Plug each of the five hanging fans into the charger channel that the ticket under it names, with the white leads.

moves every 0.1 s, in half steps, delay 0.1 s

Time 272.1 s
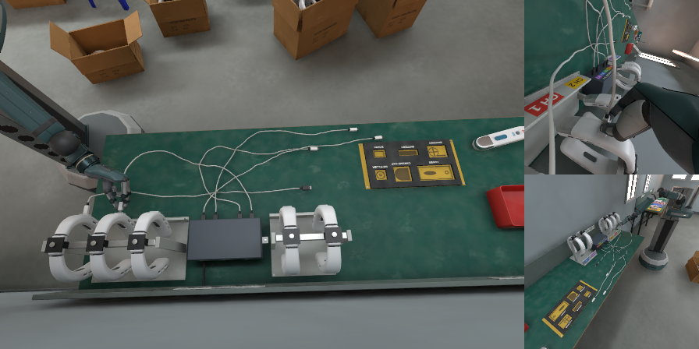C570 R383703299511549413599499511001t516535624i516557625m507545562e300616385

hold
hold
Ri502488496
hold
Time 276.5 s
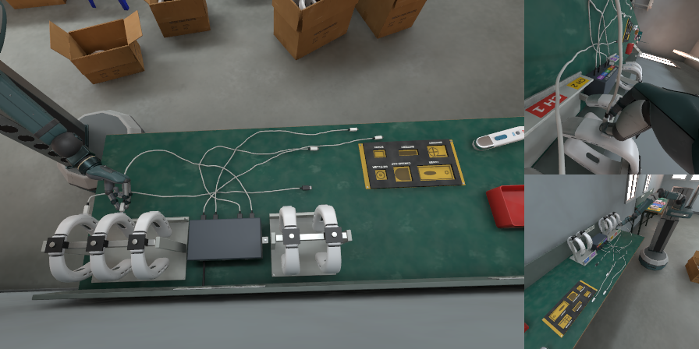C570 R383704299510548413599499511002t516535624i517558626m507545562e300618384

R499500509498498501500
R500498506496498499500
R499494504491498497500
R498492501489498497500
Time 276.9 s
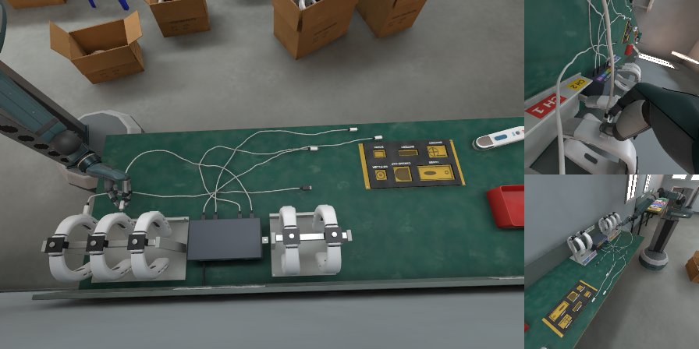C570 R382703301512545412599498513001t516535624i517558626m507545562e300616385

R498494501489498497500
R498496501491498499500
hold
R500498500500500500500
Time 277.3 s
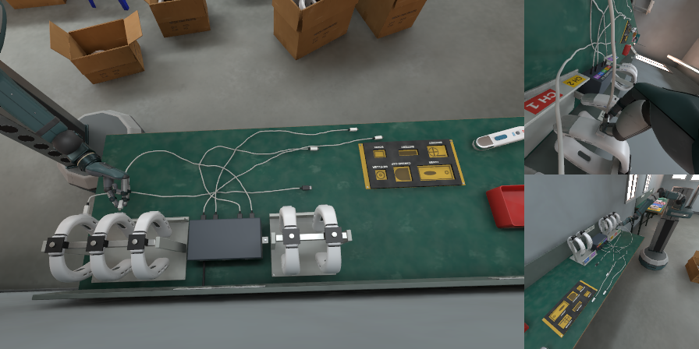C570 R382702301514540409599498514001t516535624i517558626m507545562e300616385

hold
R500500500
R502508499
R501514497
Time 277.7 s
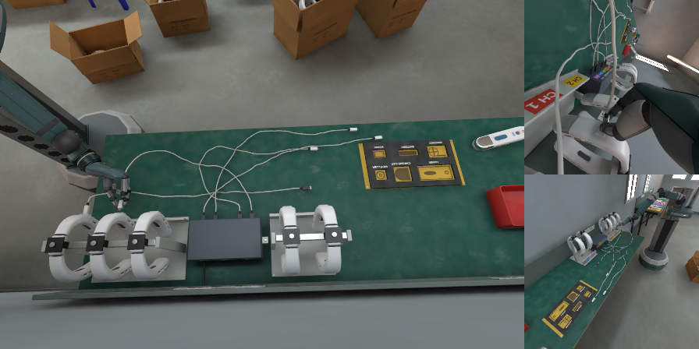C570 R382703301514540409599498514001t516535624i517558626m507545562e300617385

R501518497
R499516498
R499512498
R501508496
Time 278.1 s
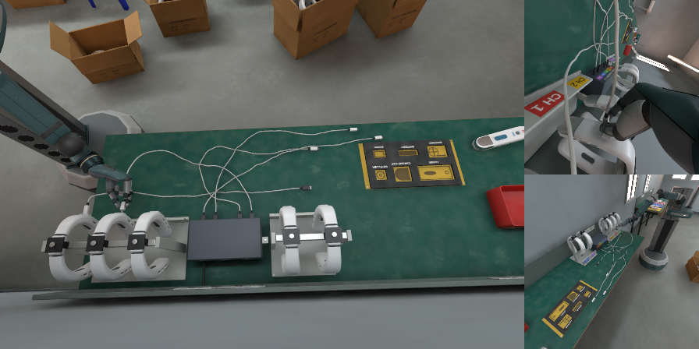C570 R382706300514540409599498514001t516535624i517558626m507545562e300619384

R500506494
R500502494
R500500494500500500500
R500498494
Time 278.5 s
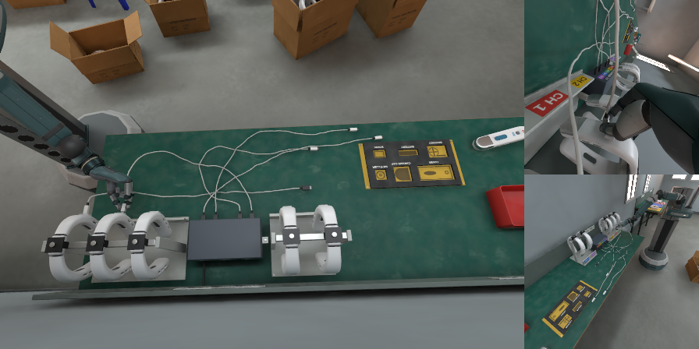C570 R382707299513540409599498514001t516535624i517558626m507545562e300621384

R501496496
R499494498
R500494500
R500496500
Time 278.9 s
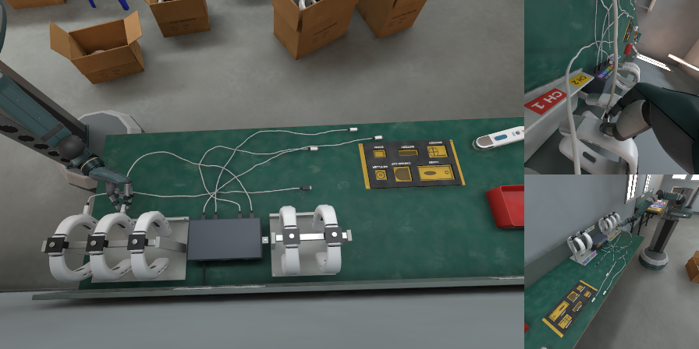C570 R382706298513540409599498513001t516535624i517558626m507545562e300621384

R500496500
R500494500
R500494500
R500494500
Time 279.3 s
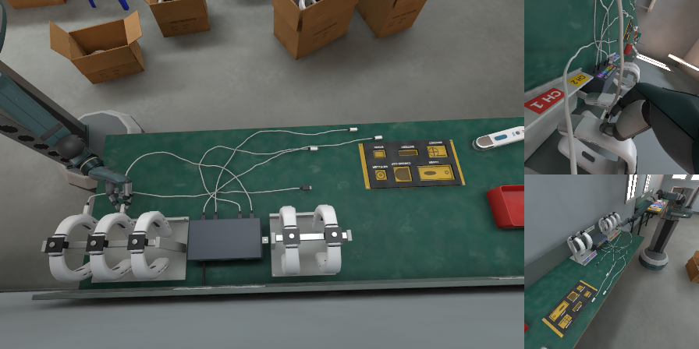C570 R383705298513540409599498513002t517535624i517558626m507545562e300620384

R500496500500500500500
hold
hold
Rt500515495i502485494
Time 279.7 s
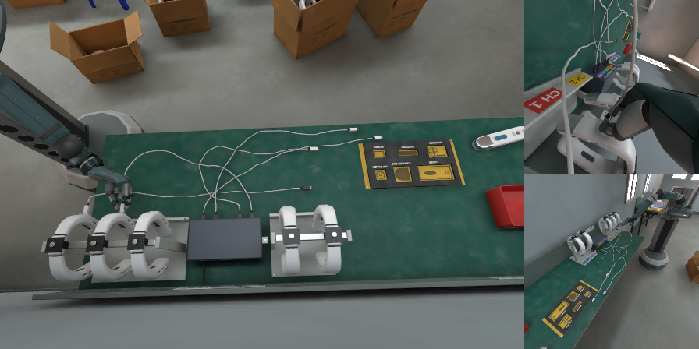C570 R383705298513540409599498513002t517535624i517558626m507545562e300620384

Rt500517494i502482493
Rt501520492i503480491
Rt502521492i504479491
Rt502524490i504476489
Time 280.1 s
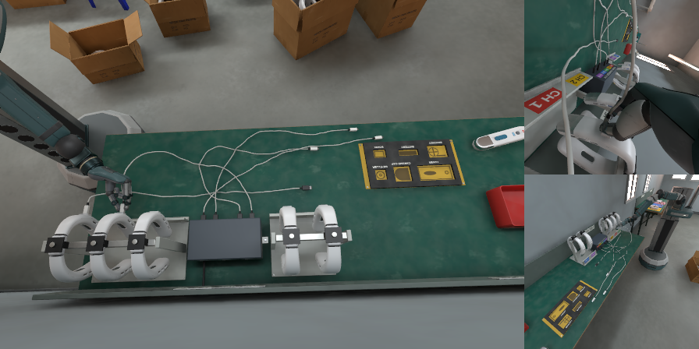C570 R383705298513540409599498513001t516535624i518557626m507545562e300620384

Rt502525490i504475488
Rt502526489
Ri505475488
hold
hold
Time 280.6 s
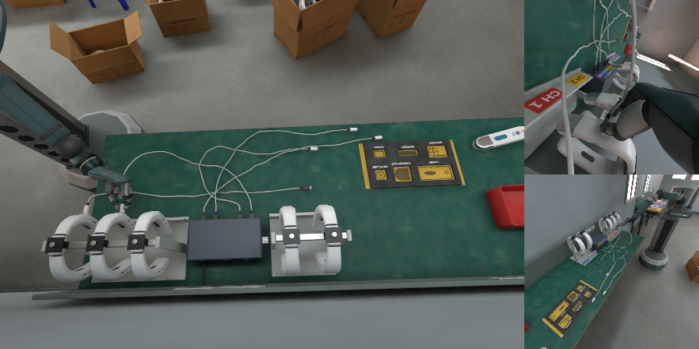C570 R383705298513540409599498513001t516535624i516557625m507545562e300620384

R498500501
R499500503
R498500507
R499498509
R499494509t501518493i504481492
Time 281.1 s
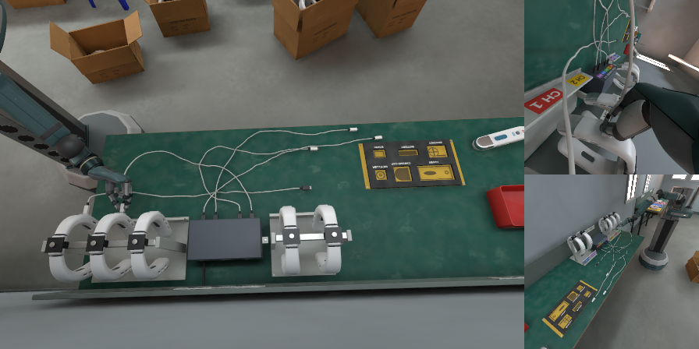C570 R382705299513540409599498514001t516535624i516557625m507545562e300619384

R500492506500500500500t500511497i502488496
R501488502
R500488500t503511497i497488495
R498492501t504512496
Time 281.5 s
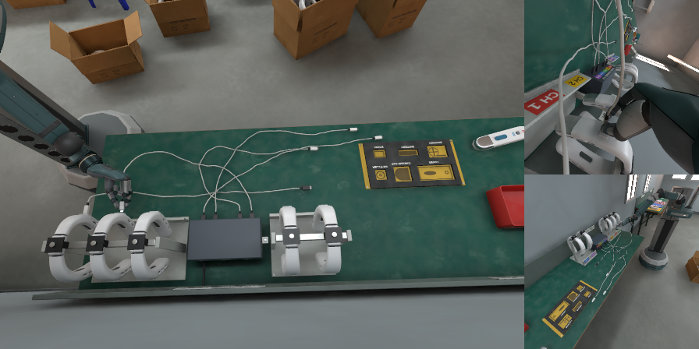C570 R382703300514540409599498514001t514535624i518557626m507545562e300618385

hold
R500500500
hold
hold
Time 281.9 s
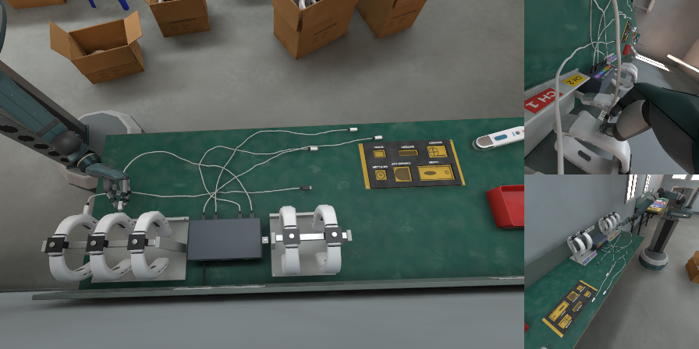C570 R382702300513540409599498514002t516534624i516557625m507545562e300617385

R502498499509502501500
R501496497520504502500
R501494497522506504500
R503494497521506502500
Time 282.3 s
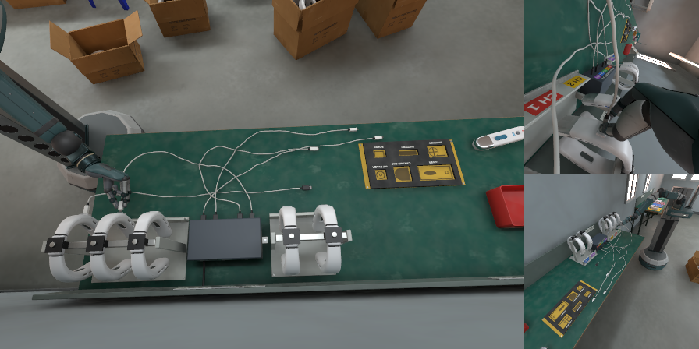C570 R383702300512546412599498512002t516534624i516557625m507545562e300616385

R501496497513504502500
hold
hold
hold
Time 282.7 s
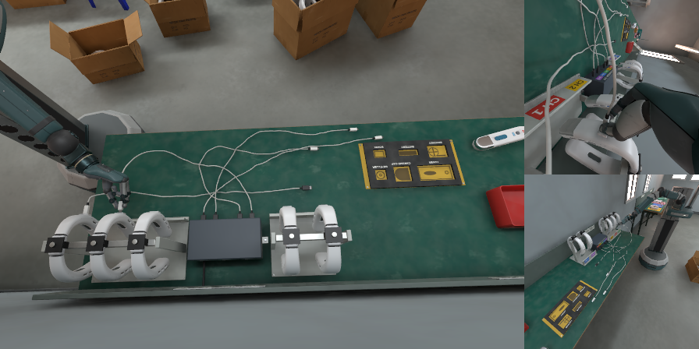C570 R383702300508555417600499509002t516534624i516557625m507545562e299615385

R502500499
R501500496
R500500494502502499500
R500500494
Rt501514495
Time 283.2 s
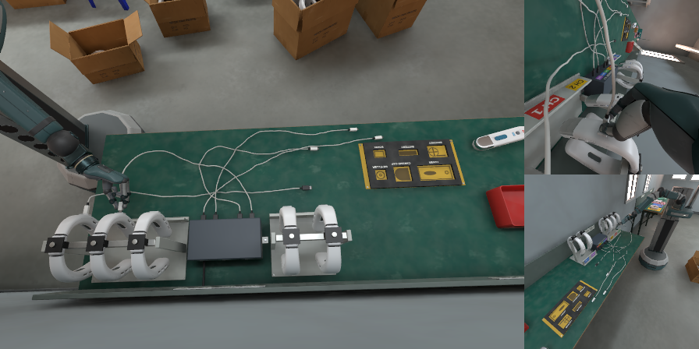C570 R383702299508555417600498508002t516534624i516557625m507545562e299615385

Rt501517494i503485494
Rt501519493i503482493
Rt501522492i503479491
Rt502524490i504477489
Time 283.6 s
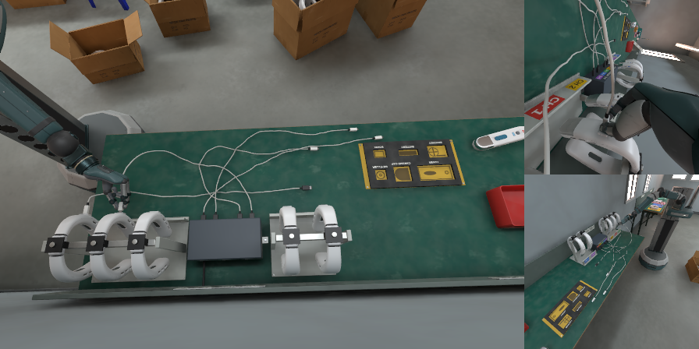C570 R383702299508555417600498508001t516535624i517557625m507545562e299615385

Rt503526489i503475488
Rt505524490
Ri504476489
Rt506526488i505476488
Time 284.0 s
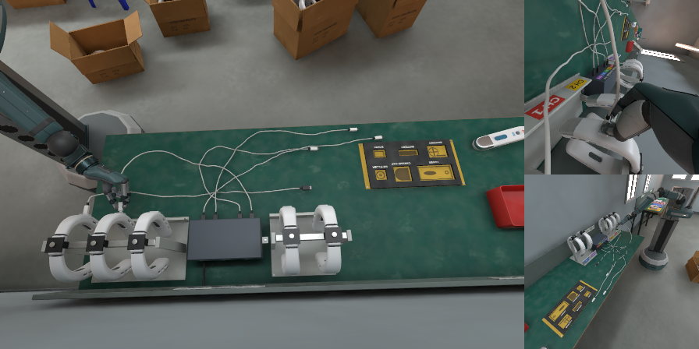C570 R383702299508555417600498508001t514535624i516556625m507545562e299615384

hold
Rt505526489i505475488
hold
hold
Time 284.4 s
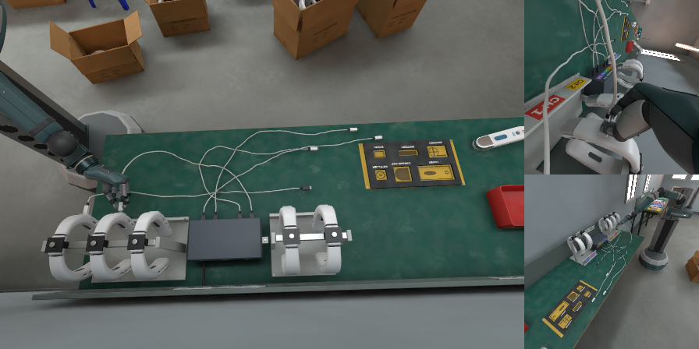C570 R383702299508555417600498508000t515535624i516557625m507545562e299615384

hold
R498500501
R499500503
Rt504523491i504478490
Rt504516495i503485495
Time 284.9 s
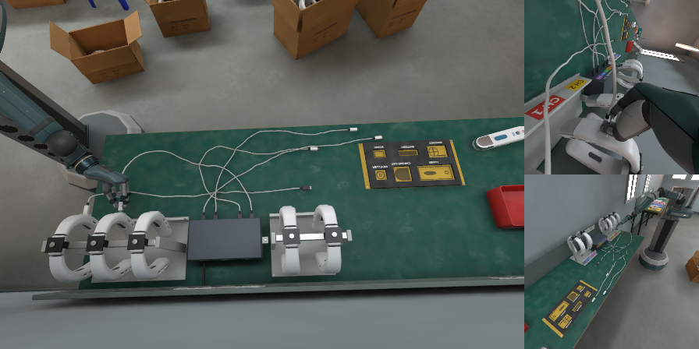C570 R383702299508555417600498508001t515535624i516557625m507545562e299615385

Rt503512496i501489496
hold
hold
Rt502511497
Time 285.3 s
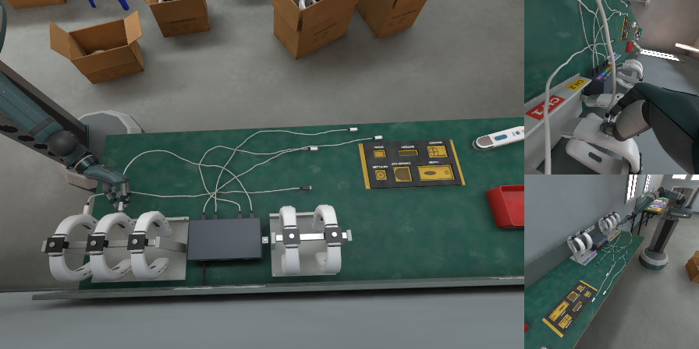C570 R383702299508555417600498508001t516535624i516558626m507545562e299615385

hold
hold
hold
hold
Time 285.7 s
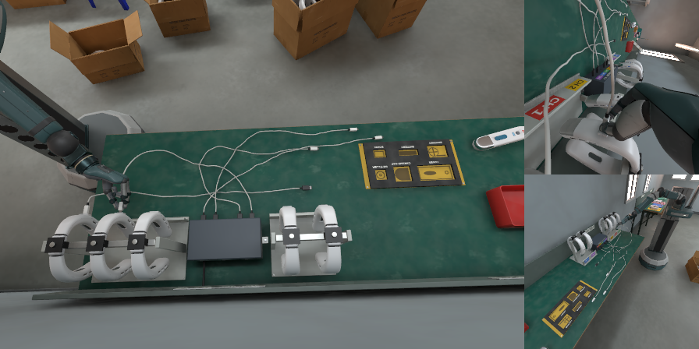C570 R383702299508555417600498508002t517535624i516558625m507545562e299615385

R499500498
R499500496
hold
R499500496t501513495i502487495
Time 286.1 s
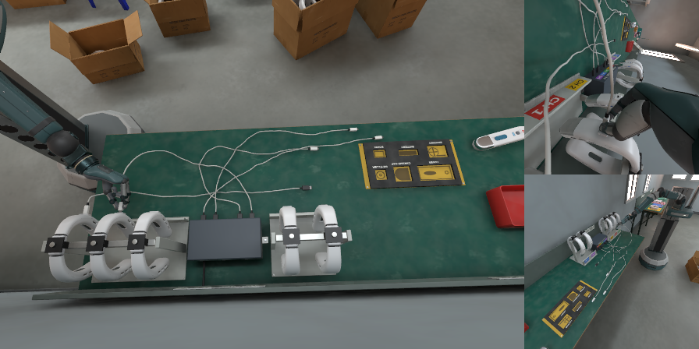C570 R383702299508555417600498508002t517535624i516558625m507545562e299615385

Rt501516494i503484494
Rt501519493i503481492
Rt501521492i504479491
Rt502523491i505476490
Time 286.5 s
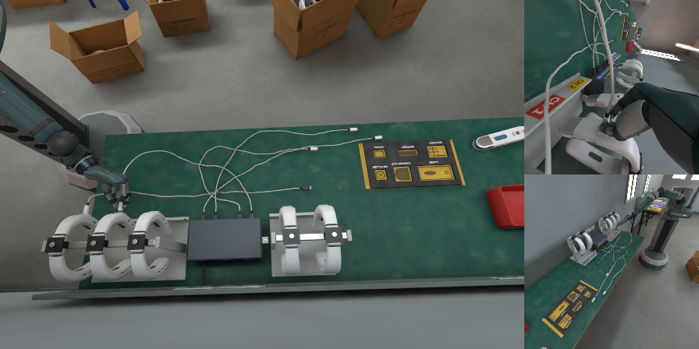C570 R383702299508555417600498508001t517535624i516557625m507545562e299615384

Rt503530487i506470485
Rt504536481i508464479
R501500496t504537480i508464478
R500500494t504538479i508463477
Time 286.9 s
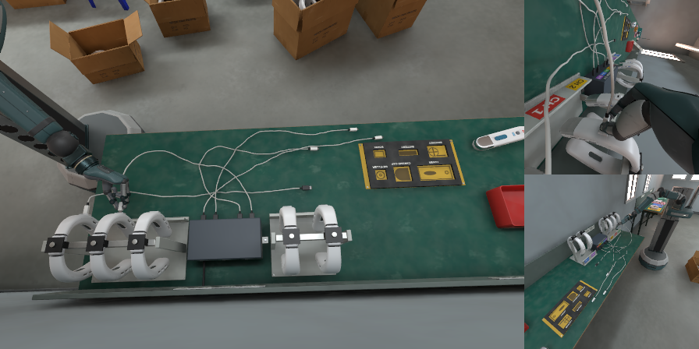C570 R383702299508555417600498508000t517536624i516557625m507545562e299616384

R500500494t504537480
R500500492
R499500490
hold
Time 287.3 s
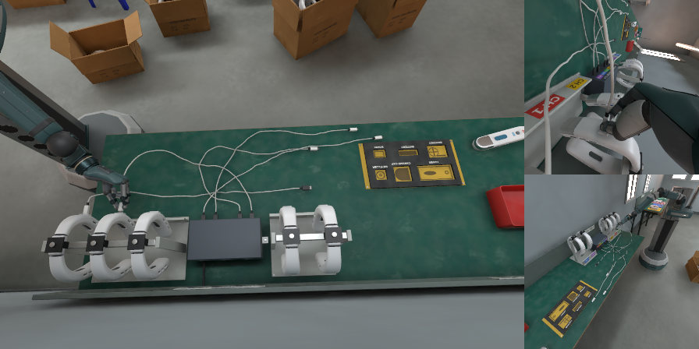C570 R383702298508555417600498508000t517537624i516557625m507545562e299616384

hold
hold
R501500491t504538479i509461475
R500500487i509460475
hold
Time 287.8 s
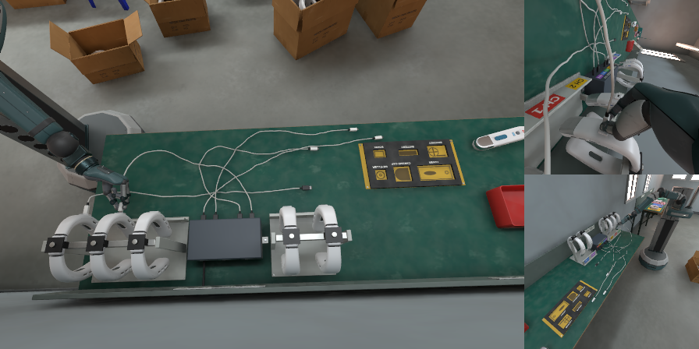C570 R383702298508555417600498508000t517537624i516557625m507545562e299616384

R500502485500502500500
hold
R499502484
hold
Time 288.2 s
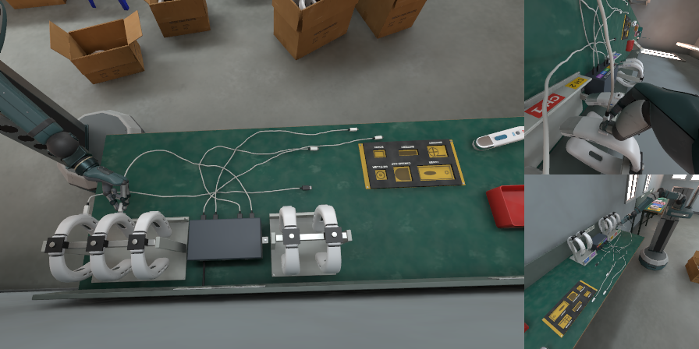C570 R383702298507555417600499508000t518537624i516557625m507545562e299617384

hold
Rt503539477i509459473
R497502484
R497502482
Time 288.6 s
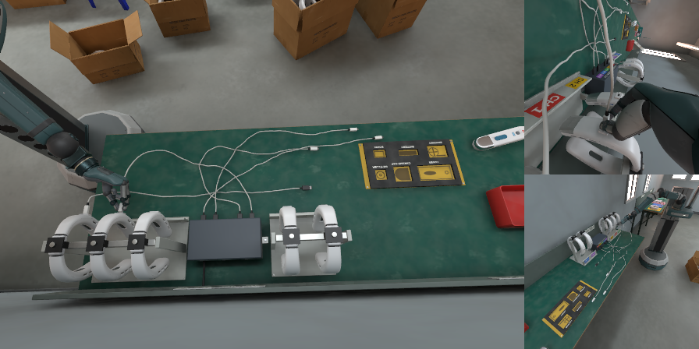C570 R383702297507555417600499508000t518537623i516558626m507545562e299617384

R498502480
R498502480
R498502482
hold
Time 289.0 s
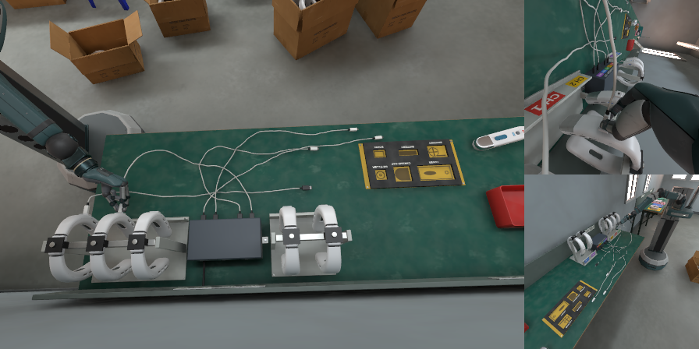C570 R382702296507555417600499507000t519539623i516559626m507545562e299617384

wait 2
R499502490
R499502496
R498502501499500498500
R499502504
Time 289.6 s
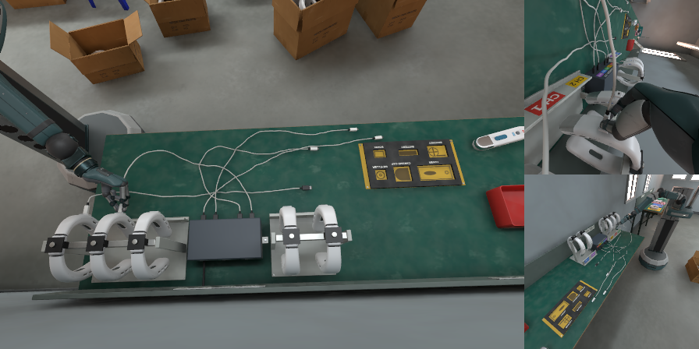C570 R382702297507555417600498507000t519539623i516559626m507545562e299616384

R499502504t503538478i509456472
R500500506
hold
hold
R501500502
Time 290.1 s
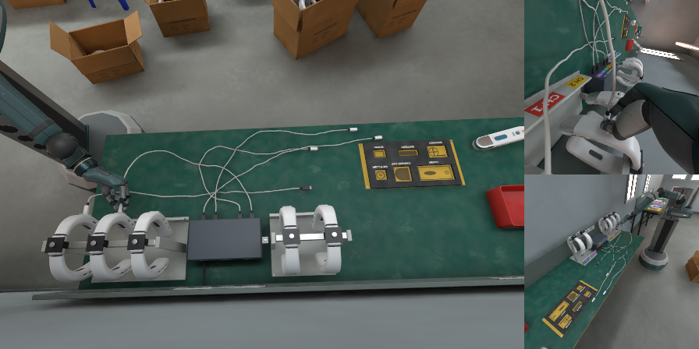C570 R382702297508555417600498508000t518539623i516559626m507545562e299616384

Rt503530484i507465481
R501500502t501511496i502487496
R501500502t500499500i500501500
R500500500t500497500i500503500
R497500499t500496500i500505500
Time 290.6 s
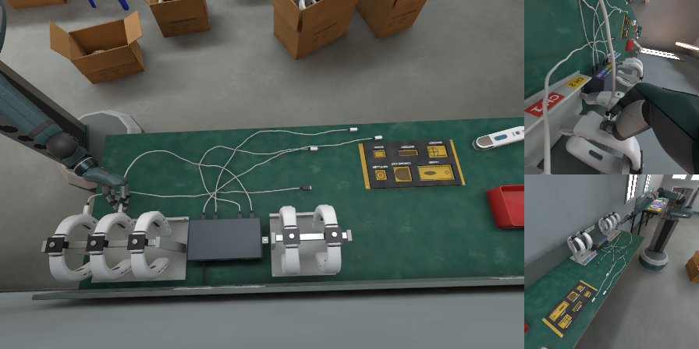C570 R382702297508555417600498508002t518536623i516561626m507545562e299616384

Rt499492500i500507499m500499505
Rt498492501i499505499m500499504
Rt498495501i499502500m499499507
R501498504i500499500
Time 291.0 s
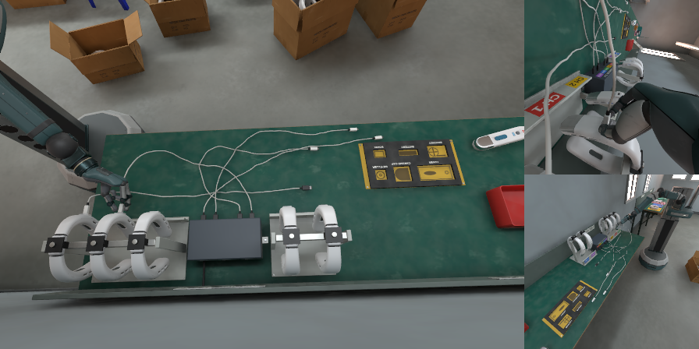C570 R382702297507555417600498507011t517530624i515567625m507544566e299616384

R499486517500498500500m500500503
R497472532500496500500m500500502
R495466545500496500500m500500502
R494466554500494500500t500497500i500502500m500500502
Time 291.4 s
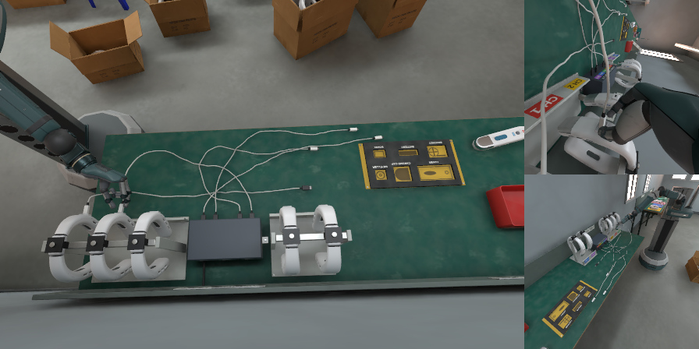C570 R382699300508555417600498509012t515528624i515566625m506543570e299612385

R495470571502494499500m500500502
R494476581505494496500m500500502
R486484576514502491500m500500502
R479490559522510485500
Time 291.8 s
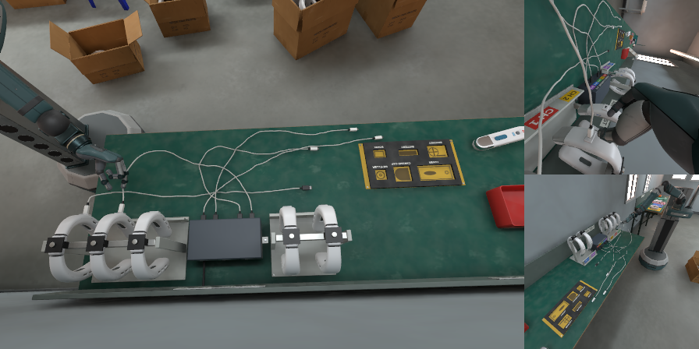C570 R381693317513557419599496513016t515525624i515568626m506543573e297597393

R475494539528516481500
R475498529529518480500
R475500520529518480500
R474500518528518481500
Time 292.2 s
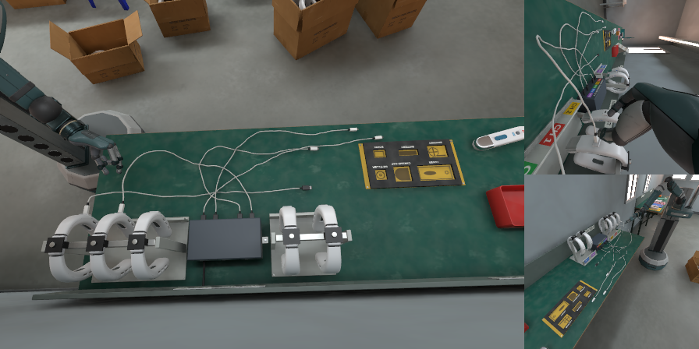C570 R375692326514570430598480500016t515525624i515569626m506543574e295590395

R476500516528518481500
R476502516528520481500
R473500515528520481500
R473500515528520481500
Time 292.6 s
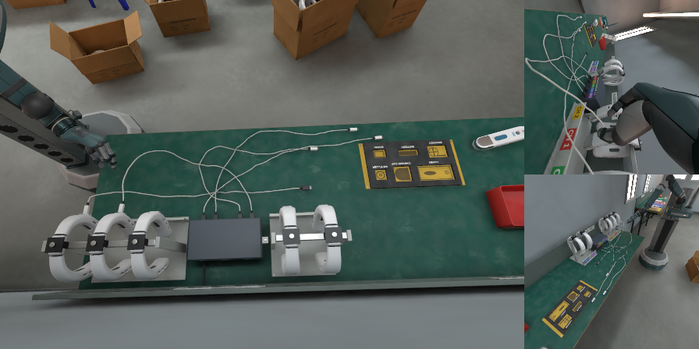C570 R370693330516581444593468481016t515525624i515569626m506543574e292587396

R474500517527520479500
R474502517525520480500
R474504517526520482500
R476502516526520482500
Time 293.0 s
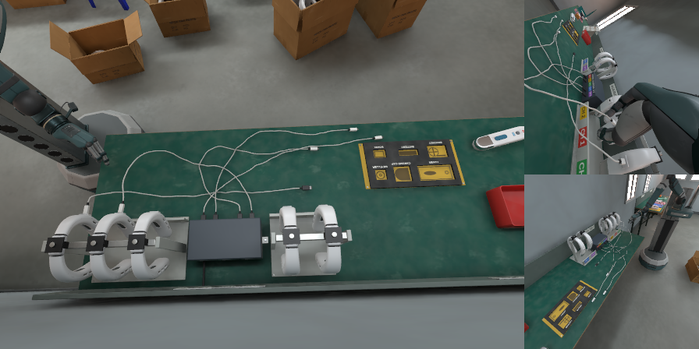C570 R365693334522588457583461461016t515525624i515569626m506543574e290584397

R474502517528520481500
R474502517526520482500
R473502515525520480500
R473502515525520480500
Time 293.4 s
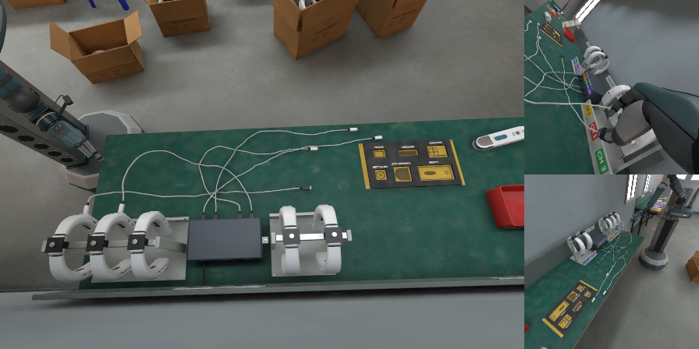C570 R360694338529591471570459442016t515525624i515569626m506543574e288581397

R472504517527520479500
R472504517525520480500
R472504517525520480500
R474502517525520480500
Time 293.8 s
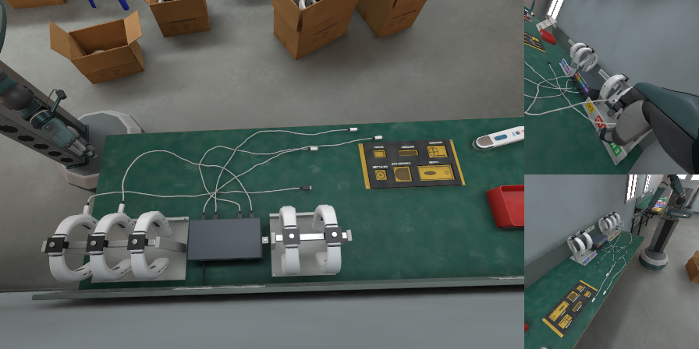C570 R354694342540590483554462425016t515525624i515569626m506543574e286580397

R474504517526520482500
R474504517525520480500
R472504517525522480500
R472504519525522480500
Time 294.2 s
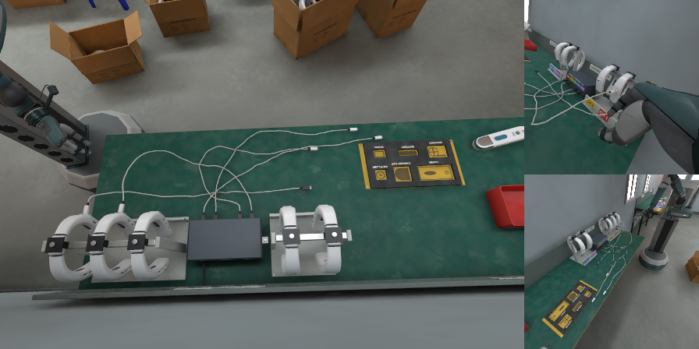C570 R350695346550586492538469413016t515525624i515569626m506543574e285579397

R472504519525520480500
R472504519525520480500
R472506519525522480500
R472506519525522480500
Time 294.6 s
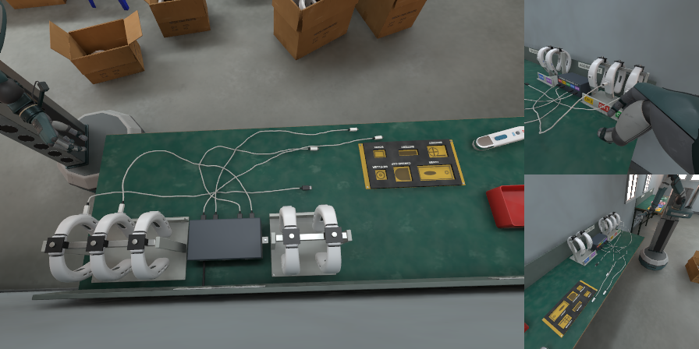C570 R344695351563577499518484403016t515525624i515569626m506543574e283578397

R472506519525522480500
R474504517521520481500
R485504511513512488500
R495502504
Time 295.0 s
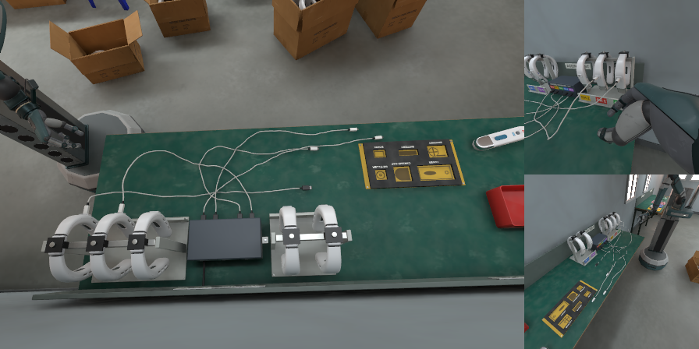C570 R339696354573568501503498400016t515525624i515569626m506543574e283578397

hold
hold
B502500499
B508500497
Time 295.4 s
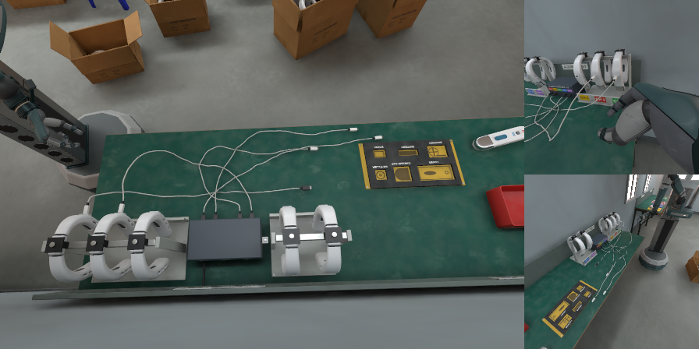C570 R338696355574567501501500400016t515525624i515569626m506543574e283578397

B516500494
B525500490
B533500486
B541499483
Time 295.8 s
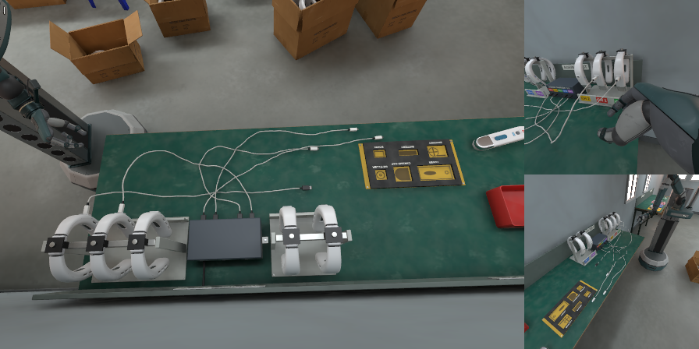C570 R344696354574567499499500400016t515525624i515569626m506543574e291578397

B548499480
B554499479
B560499477
B564499475
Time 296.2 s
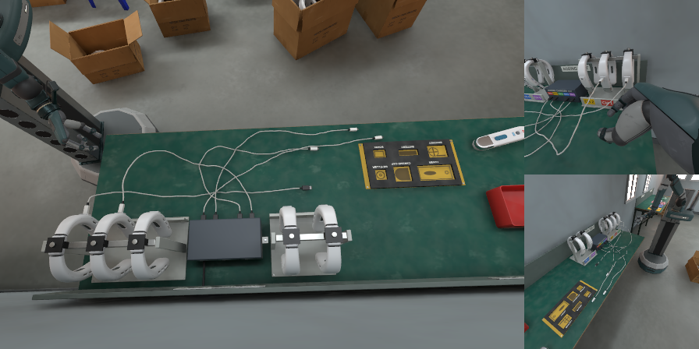C570 R360696351574567495493500400016t515525624i515569626m506543574e311578397

B568498473
B570498471
B572498471
B573498472
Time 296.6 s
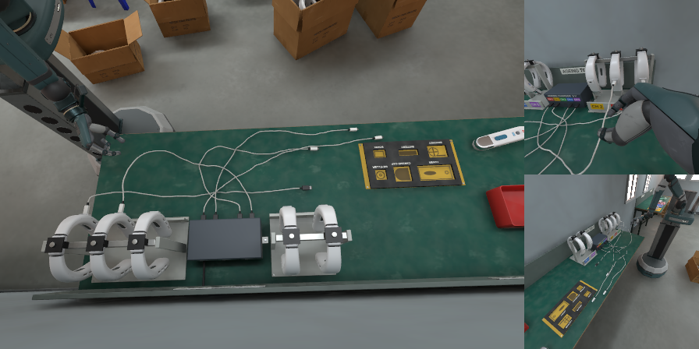C570 R381696345573567489485500401016t515525624i515569626m506543574e336578395

R500500500 B572498472
B570498473
B567498474
B563498475
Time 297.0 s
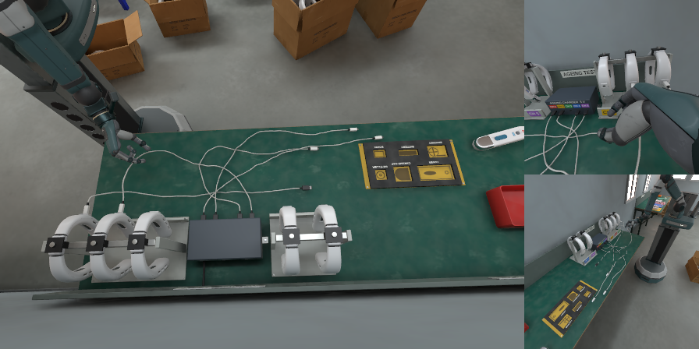C570 R400696339572567483478499402016t515525624i515569626m506543574e356578393

B559499477
B554499480
B548499481
B541499483
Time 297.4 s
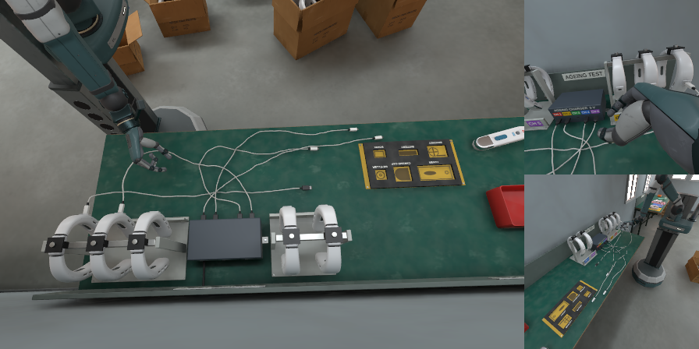C570 R420696330571567478470499404016t515525624i515569626m506543574e381578387

B532499487
R498498501 B525499491
B516500495
B508500498
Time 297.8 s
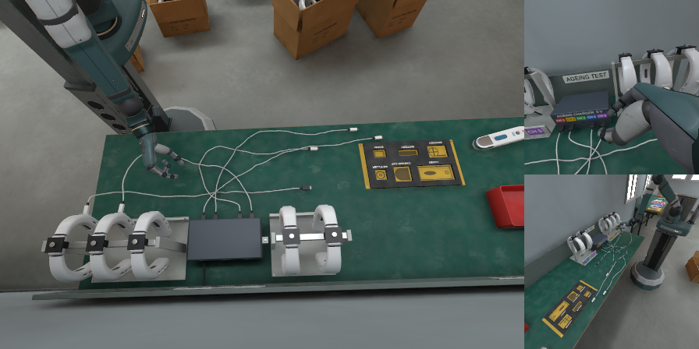C570 R428696326570567475467500406016t515525624i515569626m506543574e391578384

B504500504
B509500516
B518500531
R507502502 B526501546
